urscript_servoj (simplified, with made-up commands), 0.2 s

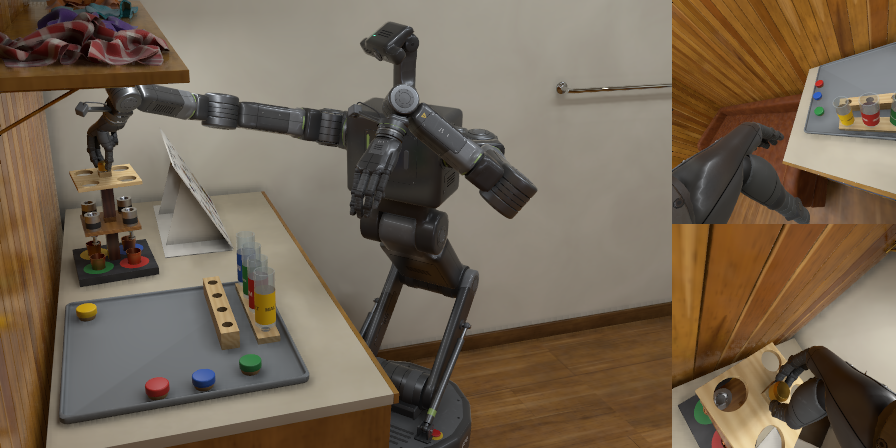R joints 109 41 -84 33 44 -107 82, 556 -588 1111, 0 0 -100, -22 -98 0, 25, tips 16 25 124, 24 66 126, 6 66 125, -10 43 56, -22 42 51. L joints 93 34 -52 105 62 -110 56, 499 148 1135, 0 0 -100, -100 0 0, 96, tips 15 12 123, 21 -106 124, 4 -106 125, -13 -107 122, -28 -104 102. Torso joints 266. Base. Camera 1766 796 1665, -80 -46 -38, -50 86 1
right: servoj([1.9029, 0.7101, -1.4726, 0.5777, 0.7715, -1.8717, 1.4338])
right: rq_move(188)
right: set_thumb([0.016, 0.025, 0.124])
right: set_index([0.024, 0.066, 0.126])
right: set_middle([0.006, 0.066, 0.125])
right: set_ring([-0.010, 0.043, 0.056])
right: set_little([-0.022, 0.042, 0.051])
left: servoj([1.6152, 0.5941, -0.9117, 1.8388, 1.0904, -1.9168, 0.9786])
left: rq_move(0)
left: set_thumb([0.015, 0.012, 0.123])
left: set_index([0.021, -0.106, 0.124])
left: set_middle([0.004, -0.106, 0.125])
left: set_ring([-0.013, -0.107, 0.122])
left: set_little([-0.028, -0.104, 0.102])
set_torso([0.266])
set_base([0.000, 0.000, 0.0000])

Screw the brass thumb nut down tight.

right: servoj([1.9054, 0.7628, -1.4778, 0.6768, 0.7965, -1.8584, 1.4015])
right: rq_move(178)
right: set_thumb([0.016, 0.023, 0.124])
right: set_index([0.024, 0.068, 0.126])
right: set_middle([0.006, 0.068, 0.125])
right: set_ring([-0.010, 0.043, 0.055])
right: set_little([-0.021, 0.041, 0.051])
left: servoj([1.6174, 0.5930, -0.9112, 1.8381, 1.0912, -1.9185, 0.9787])
set_base([0.000, 0.000, -0.0002])
